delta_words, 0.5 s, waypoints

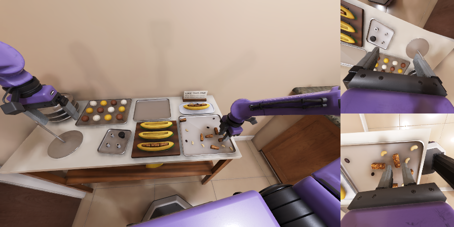R 281 533 317, -1 100 0, 19 0 -98, 28. L -407 326 270, 0 100 0, -98 0 -22, 94. Base. Camera 591, 0 74 67, 100 0 0

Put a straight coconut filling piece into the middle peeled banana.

R right 9 down 10 away 1 tipright 1 L left 1 B500500500
